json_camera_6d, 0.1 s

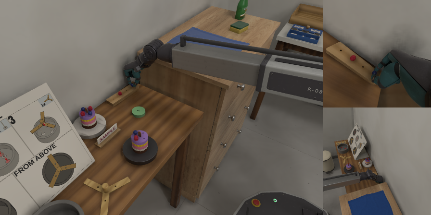R -134 -112 1134, -3 76 65, -80 -41 43, 0, tips 15 35 122, 16 62 122, 7 34 79, -8 30 71, -17 31 64. Base. Camera 1495, 3 -76 -65
{"arm": {"position": [-0.134, -0.112, 1.134], "rotation": [-0.593, 0.509, -0.624, -0.804, -0.407, 0.432], "gripper": 0.000, "thumb": [0.015, 0.035, 0.122], "index": [0.016, 0.062, 0.122], "middle": [0.007, 0.034, 0.079], "ring": [-0.008, 0.030, 0.071], "little": [-0.017, 0.031, 0.064]}, "base": [0.000, 0.000, 0.000]}

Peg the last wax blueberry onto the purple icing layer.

{"arm": {"position": [-0.133, -0.127, 1.122], "rotation": [-0.593, 0.509, -0.624, -0.805, -0.407, 0.433], "gripper": 0.000, "thumb": [0.016, 0.039, 0.120], "index": [0.017, 0.058, 0.121], "middle": [0.007, 0.034, 0.079], "ring": [-0.008, 0.030, 0.071], "little": [-0.017, 0.031, 0.064]}, "base": [0.000, 0.000, 0.000]}
